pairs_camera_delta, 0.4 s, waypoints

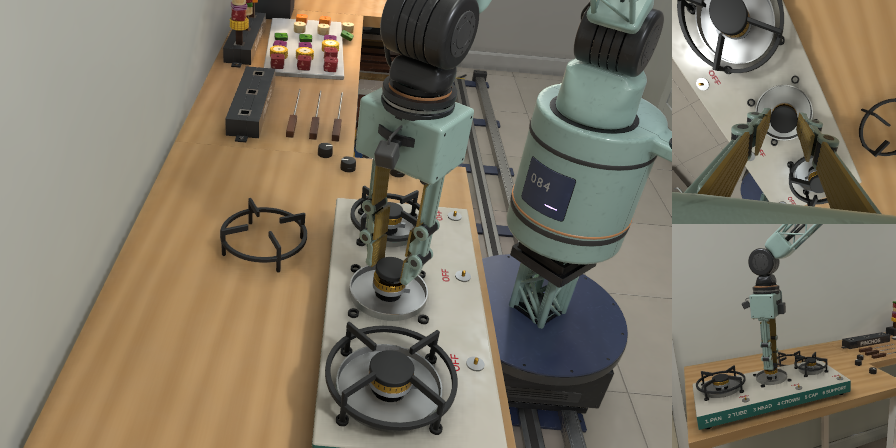R 81 47 991, -7 81 59, -78 -41 47, 46. Base. Camera 743, 7 -81 -59

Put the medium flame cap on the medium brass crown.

position x=-1 y=+6 z=+4 grip=-7 | base forward=+0 left=+0 turn_left=+0.0
